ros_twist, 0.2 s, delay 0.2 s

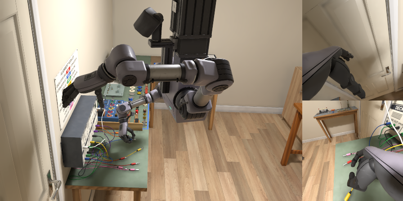R 198 -336 925, -58 24 -77, 63 74 -25, 7, tips 16 31 108, 22 61 109, 5 44 75, -11 40 66, -27 38 60. L 503 367 1621, 13 -18 -98, -98 15 -16, 96, tips 15 12 123, 26 -105 124, 5 -106 125, -16 -106 122, -40 -102 103. Base. Camera 510 1280 2103, -23 -86 -47, -97 23 4

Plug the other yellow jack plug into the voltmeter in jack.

right_twist: {linear: {x: -0.034, y: -0.082, z: -0.098}, angular: {x: 0.21, y: -0.80, z: 1.43}}
right_gripper: {position: 0.007}
right_thumb: {thumb_x: 0.000, thumb_y: 0.000, thumb_z: 0.000}
right_index: {index_x: 0.000, index_y: 0.000, index_z: 0.000}
right_middle: {middle_x: 0.000, middle_y: 0.000, middle_z: 0.000}
right_ring: {ring_x: 0.000, ring_y: 0.000, ring_z: 0.000}
right_little: {little_x: 0.000, little_y: 0.000, little_z: 0.000}
left_twist: {linear: {x: 0.000, y: 0.000, z: 0.000}, angular: {x: 0.00, y: 0.00, z: 0.00}}
left_gripper: {position: 0.096}
left_thumb: {thumb_x: 0.000, thumb_y: 0.000, thumb_z: 0.000}
left_index: {index_x: 0.000, index_y: 0.000, index_z: 0.000}
left_middle: {middle_x: 0.000, middle_y: 0.000, middle_z: 0.000}
left_ring: {ring_x: 0.000, ring_y: 0.000, ring_z: 0.000}
left_little: {little_x: 0.000, little_y: 0.000, little_z: 0.000}
cmd_vel: {linear: {x: 0.000, y: 0.000}, angular: {z: 0.00}}
